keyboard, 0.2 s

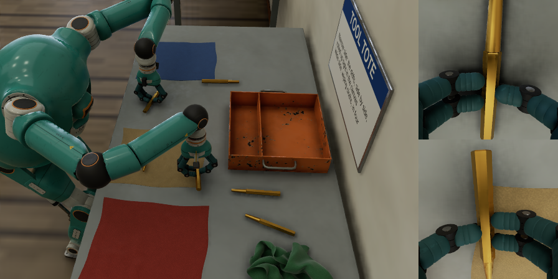R -39 994 831, 0 100 -1, -100 0 -8, 8, tips 0 -15 130, 12 11 130, -12 11 130. L -220 1017 1208, 0 100 0, 94 0 -33, 9, tips 0 15 129, 12 -11 130, -12 -11 130. Base. Camera 1022, 0 71 70, 100 0 0

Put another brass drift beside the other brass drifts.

R> a23 w14 e1 x8 thumb 0 1 -1 L> r4 x9 thumb 0 -2 0 index 0 1 0
